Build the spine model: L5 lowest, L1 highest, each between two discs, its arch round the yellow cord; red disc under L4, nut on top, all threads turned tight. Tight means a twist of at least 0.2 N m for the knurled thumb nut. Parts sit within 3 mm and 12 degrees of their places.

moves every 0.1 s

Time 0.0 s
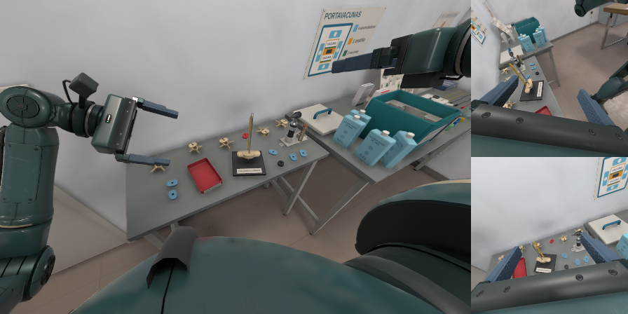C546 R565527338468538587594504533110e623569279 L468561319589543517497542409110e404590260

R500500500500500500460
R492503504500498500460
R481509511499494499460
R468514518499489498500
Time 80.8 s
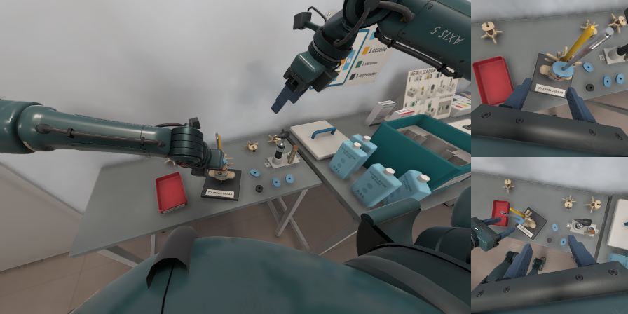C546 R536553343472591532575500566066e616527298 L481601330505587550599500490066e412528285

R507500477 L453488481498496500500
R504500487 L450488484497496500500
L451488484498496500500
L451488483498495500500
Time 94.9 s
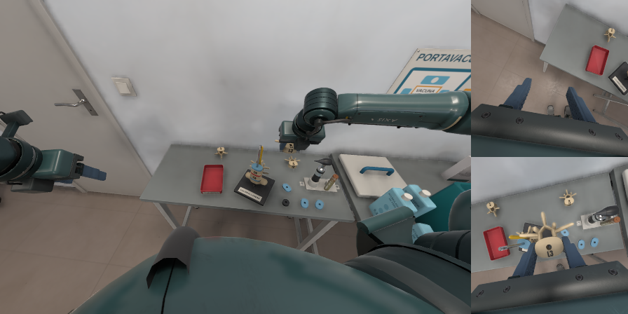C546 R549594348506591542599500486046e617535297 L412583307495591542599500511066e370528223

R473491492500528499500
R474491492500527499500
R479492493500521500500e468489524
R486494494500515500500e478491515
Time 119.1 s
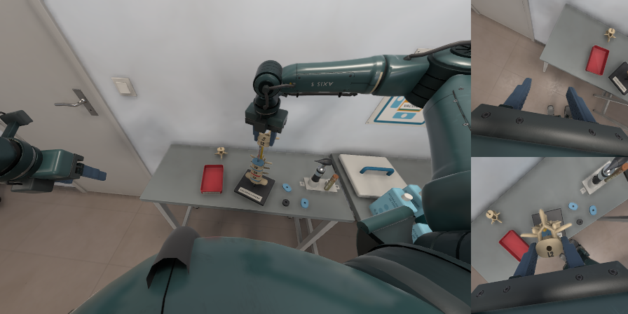C546 R529591353511598518586499450043e593527317 L412583307495591542599500511066e371528223

R492502505
R498503502
R500505500
R500505500
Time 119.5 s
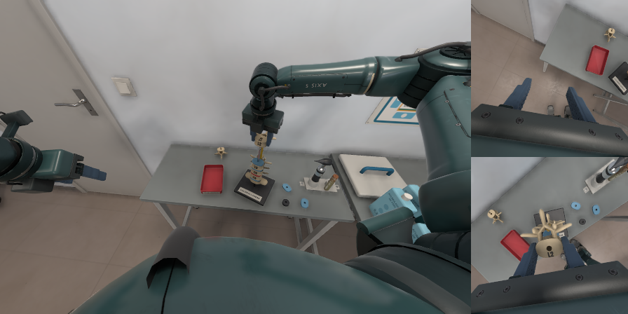C546 R527593354511598518586500450043e590528318 L412583307495591542599500511066e370528223

R500505500
R500505500
hold
R500501500
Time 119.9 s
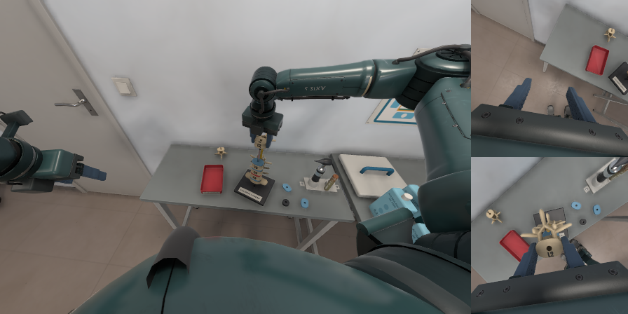C546 R527594354511598518586500450043e590529318 L412583307495591542599500511066e371528223

hold
hold
R500510500
R500521500
R500528500
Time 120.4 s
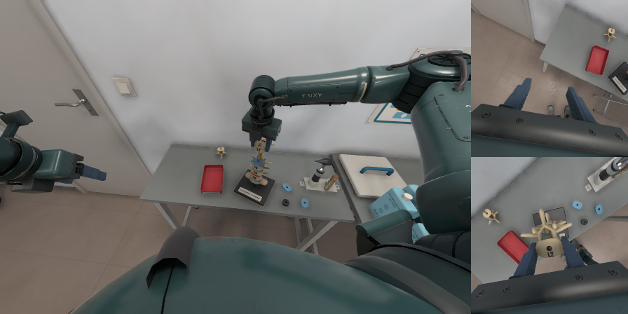C546 R527600354511598518586500450043e590531319 L412583307495591542599500511066e370528223

R500529500
R499528500
R499524500
R499518501e496504502
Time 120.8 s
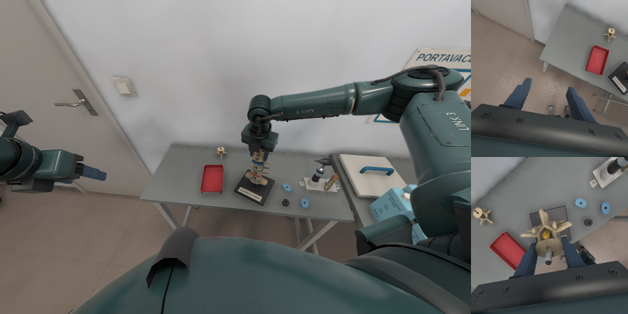C546 R527612354511598518587500450043e588536320 L412583307495591542599500511066e370528223

R499512501
R499504501
hold
R499500501500500501500
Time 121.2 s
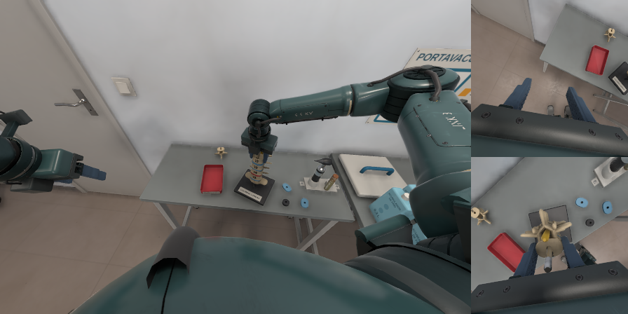C546 R527614354511598518587500450043e588536320 L412583307495590542599500511066e370528223

hold
hold
R499499501500500500522
hold
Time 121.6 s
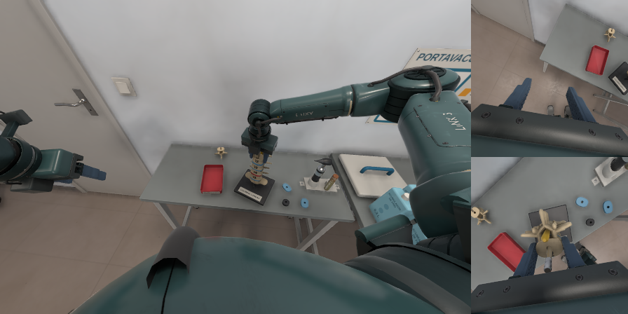C546 R527614354510598518587500450049e588536320 L412583307495591542599500511066e370527223

hold
hold
hold
hold
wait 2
